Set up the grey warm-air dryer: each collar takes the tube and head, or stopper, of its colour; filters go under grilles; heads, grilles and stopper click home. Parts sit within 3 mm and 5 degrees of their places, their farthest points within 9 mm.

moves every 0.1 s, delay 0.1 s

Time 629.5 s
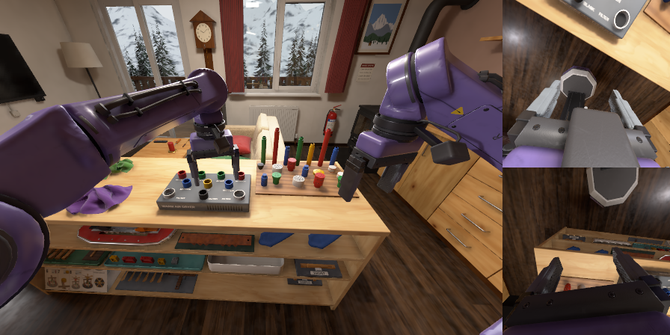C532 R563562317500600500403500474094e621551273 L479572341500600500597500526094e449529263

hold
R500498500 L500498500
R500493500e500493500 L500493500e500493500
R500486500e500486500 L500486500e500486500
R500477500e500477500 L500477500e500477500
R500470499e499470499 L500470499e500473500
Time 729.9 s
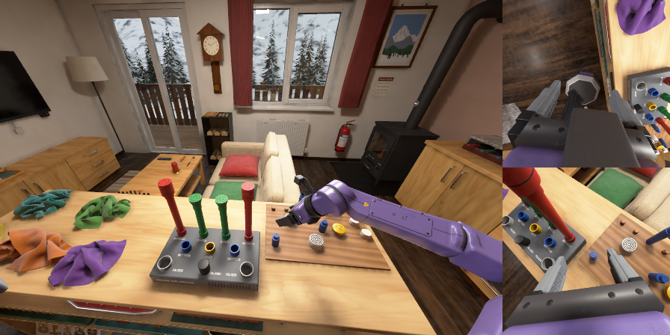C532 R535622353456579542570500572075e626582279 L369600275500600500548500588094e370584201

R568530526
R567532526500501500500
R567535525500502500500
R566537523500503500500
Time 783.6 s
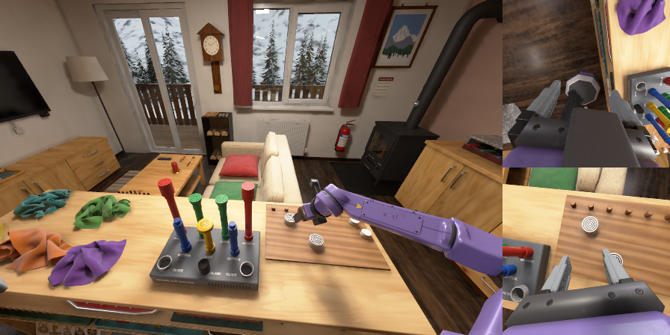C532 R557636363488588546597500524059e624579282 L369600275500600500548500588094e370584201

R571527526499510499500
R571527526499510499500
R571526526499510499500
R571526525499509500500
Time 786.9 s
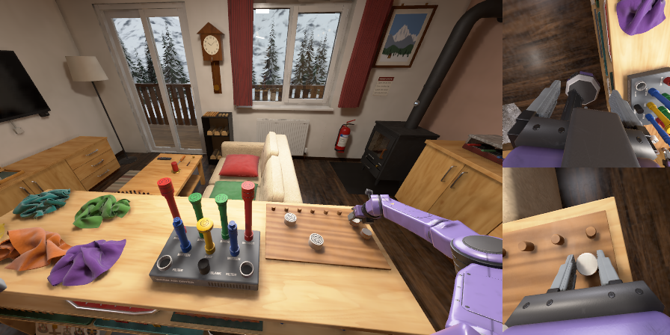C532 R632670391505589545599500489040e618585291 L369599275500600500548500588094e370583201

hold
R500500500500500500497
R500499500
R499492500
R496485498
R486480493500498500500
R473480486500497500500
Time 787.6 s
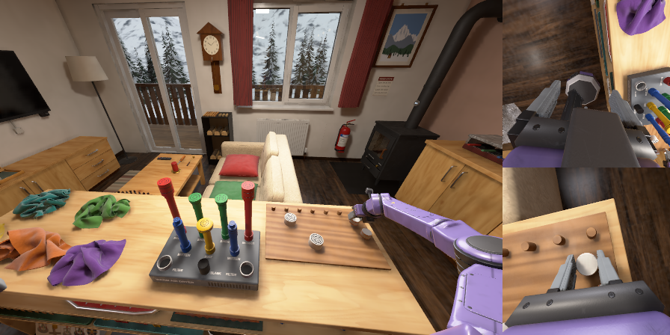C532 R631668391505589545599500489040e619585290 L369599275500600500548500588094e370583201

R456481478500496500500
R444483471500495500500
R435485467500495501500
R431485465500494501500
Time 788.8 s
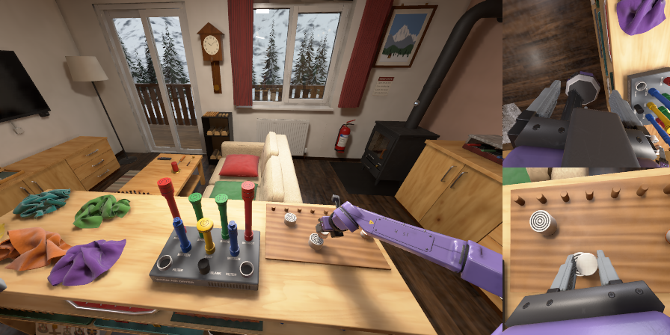C532 R577655363498589546600500505040e628584274 L369599275500600500548500588094e370583201

R428493462500494500500
R428494462500494500500
R428494462500493500500e481490535
R429495462499493500500e477491539
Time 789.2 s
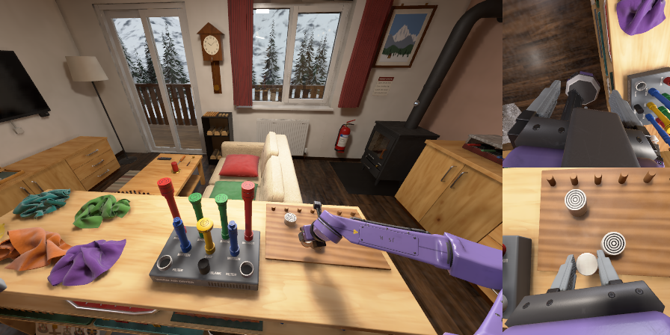C532 R555653351495589545599500512040e625581280 L369599275500600500548500588094e370583201

R429495461499493501500
R429495461499494501500
R429495460500494501500
R430494459500493500500
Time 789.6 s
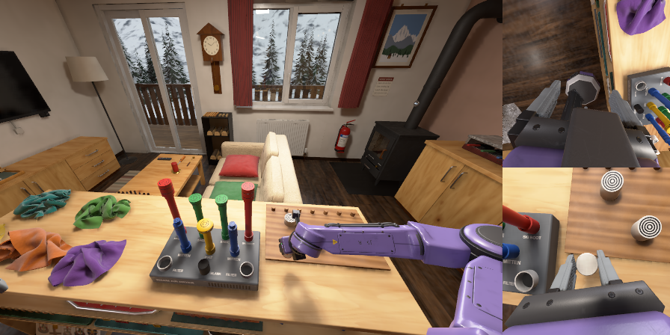C532 R536652341492589545598500518040e617579292 L369600275500600500548500588094e370584201

R431494457500493500500
R433495455500493501500
R439497456500493501500
R447499458500494501500
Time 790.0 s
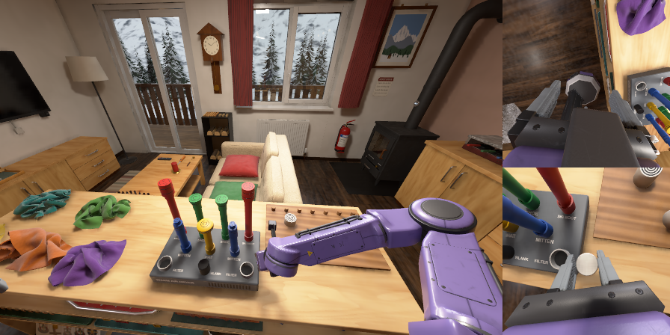C532 R513650327489589544597500525040e601576307 L369600275500600500548500588094e370584201

R459500465500495500500
R470500472499496500500
R482500482
hold
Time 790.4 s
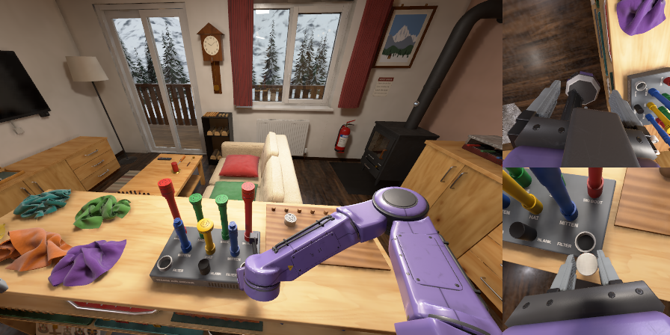C532 R501650317487589544595499530040e585574315 L369600275500600500548500588094e371584201

hold
hold
hold
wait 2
R499500509
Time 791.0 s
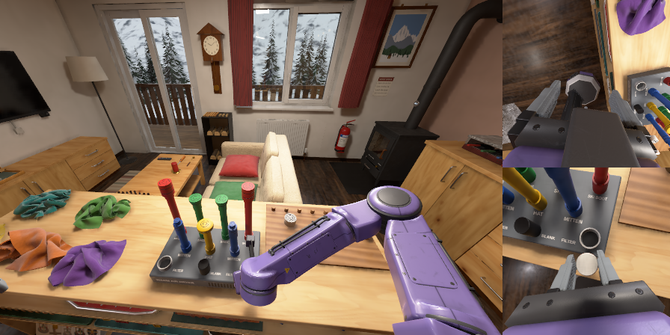C532 R499650315486589543595500531040e583575316 L369600275500600500548500588094e370584201

R499501518
R498502528
R498503533
R497504532
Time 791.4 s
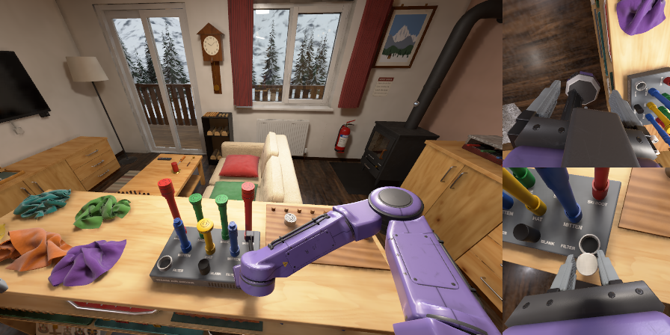C532 R498651320486589543595500531040e583575315 L369600275500600500548500588094e370584201

R498505527
R498507518
R500509510
R500510504
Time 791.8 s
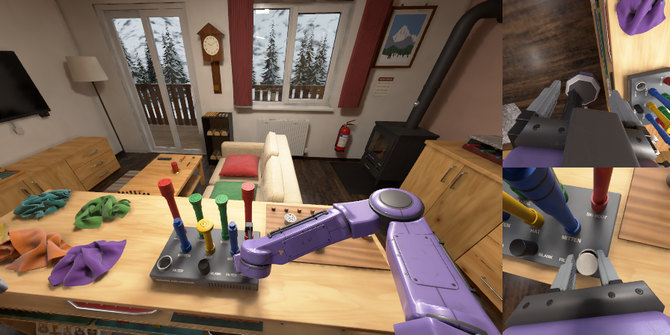C532 R498652328486589543595500531040e584576315 L369600275500600500548500588094e370584201

R500510502
R500510501
R500512500
R500513500
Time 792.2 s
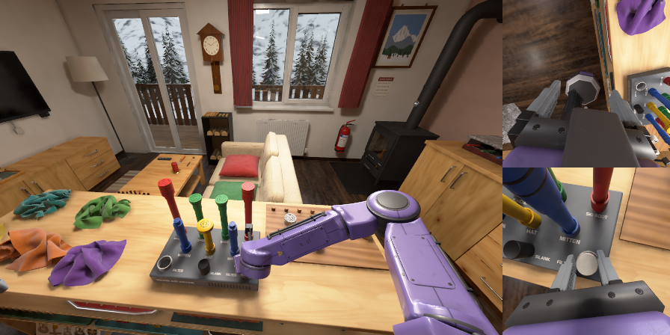C532 R498655329486589543595500531040e584578315 L369600275500600500548500588094e370584201

R500513500
R500510500
hold
hold
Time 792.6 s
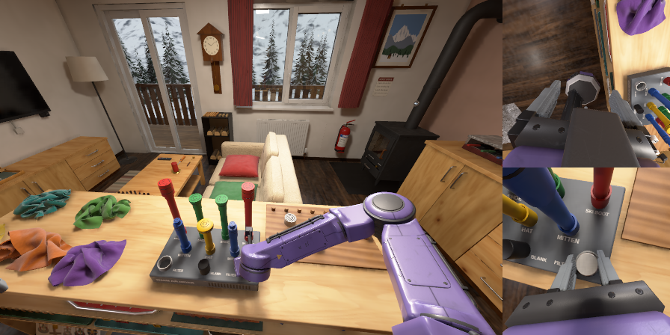C532 R498659329486589543595500531040e583579316 L369600275500600500548500588094e370584201

hold
hold
R500500500500500500537
hold
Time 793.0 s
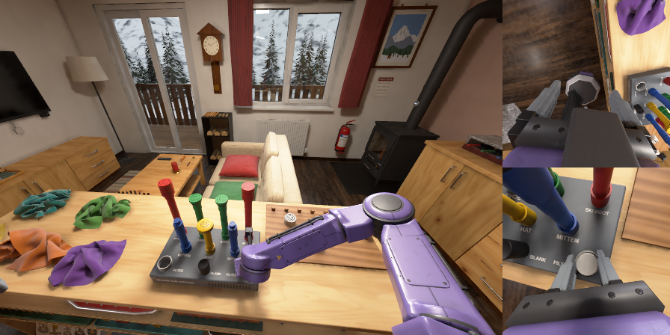C532 R498659329486589543595500531042e583580316 L369600275500600500548500588094e370584201

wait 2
R501499499
R502492496
R504484494
R510479496501501500500
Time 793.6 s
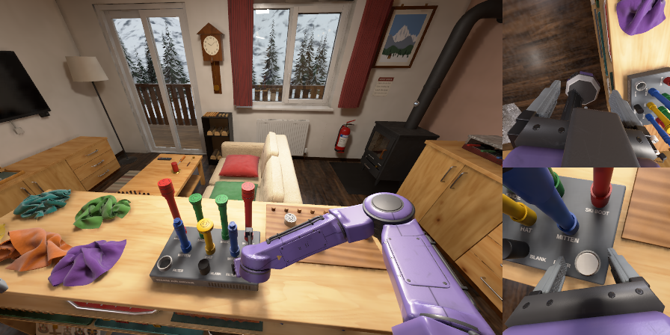C532 R498659329486589543595500531077e583580316 L369600275500600500548500588094e370584201

R519478500501503500500
R533482510501506500500
R546488519501508501500
R558495527501510501500
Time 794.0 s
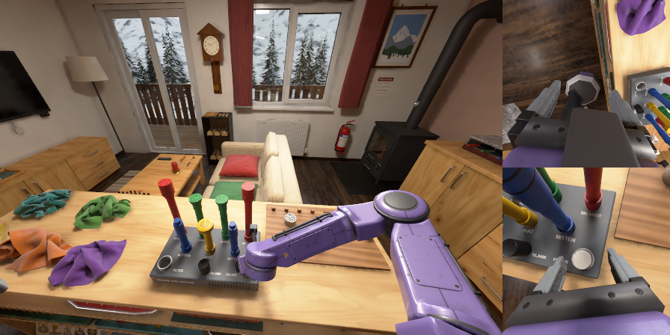C532 R502653328487589544596500529077e588576314 L369600275500600500548500588094e371584201

R565501531502511501500
R568506532503511500500
R569510533503511500500
R569511533503511500500
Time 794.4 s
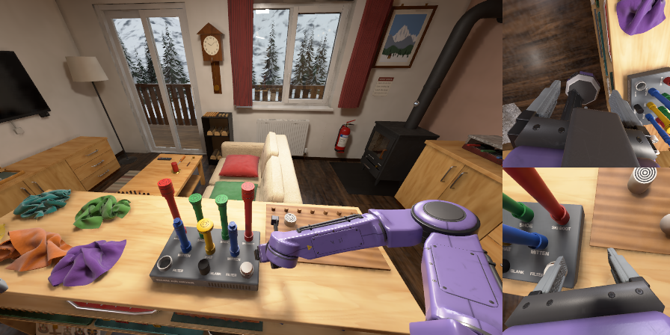C532 R520652337491588546598501518077e604577304 L369600275500600500548500588094e370584201

R569512533503511500500
R570512533503511500500
R570512533503511499500
R570511534503512499500
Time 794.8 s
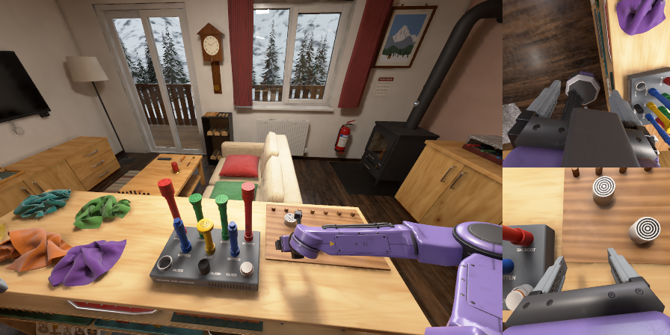C532 R538655346495587549600501509077e617580292 L369600275500600500548500588094e370584201

R569511533503511499500
R564511530502510500500
R557511527502509500500
R545510521501508500500
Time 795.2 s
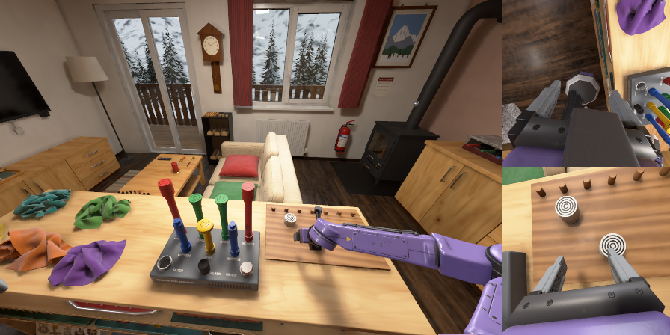C532 R559659356501585552600500497077e624583282 L369600275500600500548500588094e370584201

R534509515
R520506509
R511503505
hold
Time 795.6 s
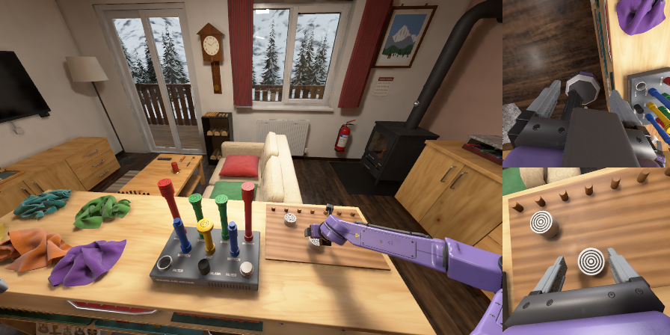C532 R573662363505585552599500489077e626584279 L369600275500600500548500588094e370584201

hold
hold
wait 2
R500506500
R500513499
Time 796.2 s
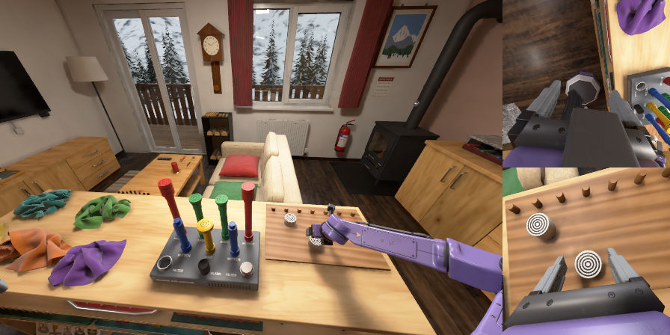C532 R574662363506585553599500489077e626584279 L369600275500600500548500588094e370584201

R500521499
R500526499
R500525500
R500521500500501500500
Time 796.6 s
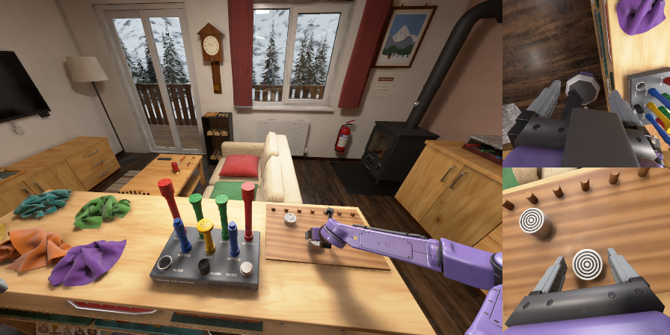C532 R574668363506585553599500489077e625584281 L369600275500600500548500588094e370584201

R500514500
hold
hold
hold
